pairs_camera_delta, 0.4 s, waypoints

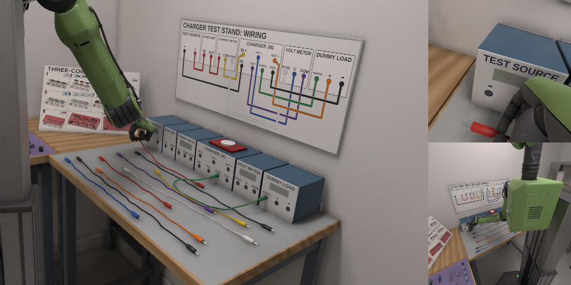R -307 -4 1516, -33 80 51, 79 -6 61, 0, tips 18 37 106, 19 53 108, 6 45 65, -10 42 58. Base. Camera 536, 11 -95 -31

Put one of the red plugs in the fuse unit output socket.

position x=+10 y=+6 z=-17 rotation rx=-4.7 ry=+18.8 rz=+13.9 grip=+1 thumb thumb_x=+0 thumb_y=+3 thumb_z=-2 index index_x=+0 index_y=-3 index_z=-2 middle middle_x=+0 middle_y=+0 middle_z=+0 ring ring_x=+0 ring_y=+0 ring_z=+0 | base forward=+0 left=+0 turn_left=+0.0
